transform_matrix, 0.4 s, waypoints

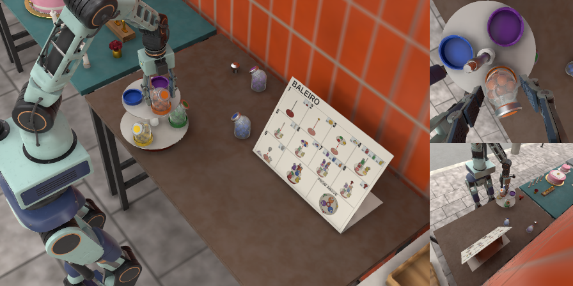R 415 40 232, 0 1 -100, 99 -17 0, 70. Base. Camera -202 -1103 1463, 39 53 -75, 81 -59 0
matrix: 0.172 0.985 0.002 0.415 0.985 -0.172 0.014 0.040 0.014 0.000 -1.000 0.232; gripper: 0.070
base: 0.000 0.000 0.000

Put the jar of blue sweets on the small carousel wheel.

matrix: 0.302 0.953 0.008 0.428 0.953 -0.302 0.012 0.033 0.014 0.004 -1.000 0.297
